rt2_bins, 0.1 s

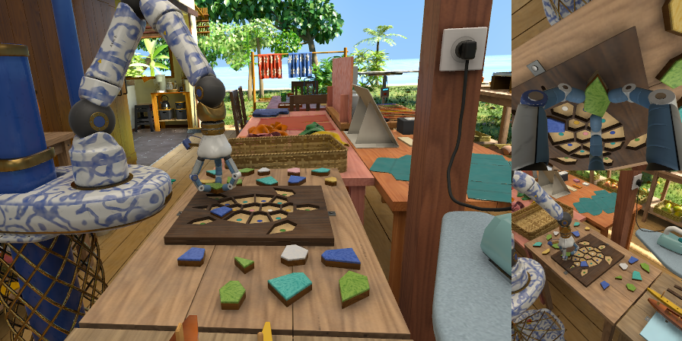R 385 -23 38, 0 0 -100, 82 57 0, 37, tips 0 -26 132, 23 13 132, -23 12 131. Base. Camera 579 -893 348, -10 95 -28, 99 9 -4

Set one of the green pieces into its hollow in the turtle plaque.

0 128 128 128 128 128 129 216 128 128 128 128 128 128 128 128 128 128 128 128
